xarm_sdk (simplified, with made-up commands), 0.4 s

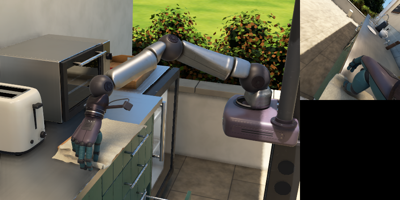R 501 522 936, 0 -3 -100, 2 100 -3, 37, tips 15 21 124, 23 73 125, 7 73 125, -10 40 66, -21 39 59. Camera 30 1467 1535, 27 -90 -35, -95 -30 3
arm.set_servo_cartesian([500.9, 521.6, 935.7, -178.3, -0.2, 178.9])
arm.set_gripper_position(330)
arm.move_thumb(14.7, 20.7, 124.1)
arm.move_index(23.3, 73.0, 125.4)
arm.move_middle(6.8, 73.0, 125.0)
arm.move_ring(-9.7, 39.8, 66.2)
arm.move_little(-21.3, 38.8, 59.2)

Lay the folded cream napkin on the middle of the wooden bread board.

arm.set_servo_cartesian([523.7, 513.8, 969.6, -181.1, 3.0, 166.1])
arm.set_gripper_position(332)
arm.move_thumb(14.9, 20.6, 124.1)
arm.move_index(23.3, 73.2, 125.4)
arm.move_middle(6.7, 72.3, 124.9)
arm.move_ring(-9.8, 39.7, 66.2)
arm.move_little(-20.8, 39.2, 58.9)
